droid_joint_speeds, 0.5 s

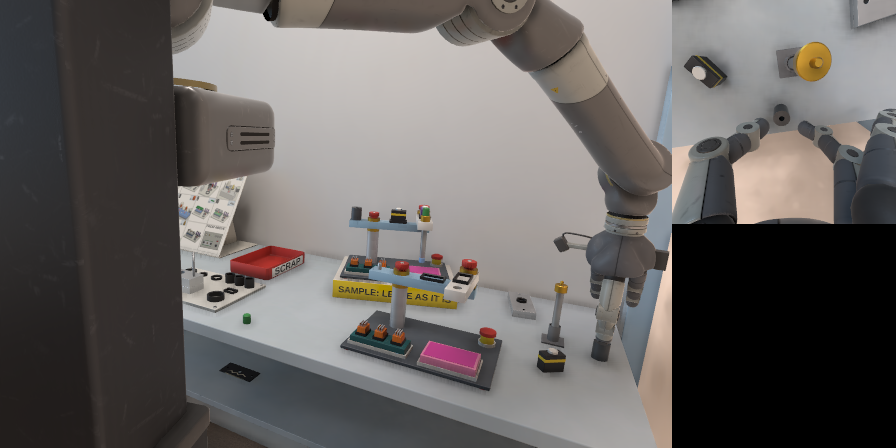R joints 58 79 0 50 -13 56 -50, 459 -615 67, 6 -3 -100, 91 -40 7, 38, tips 0 -32 176, 30 121 160, 0 30 178, -30 121 160. Torso joints 915. Base. Camera -338 -290 385, 95 22 -21, 23 -97 4

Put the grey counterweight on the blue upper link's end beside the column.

[0.00, 0.15, 0.00, -0.13, 0.01, -0.02, 0.01, 0.79, 0.000, 0.006, 0.001, 0.000, -0.002, 0.002, 0.000, -0.005, 0.000, 0.000, 0.000, 0.001, 0.000, 0.000, 0.000, 0.000]
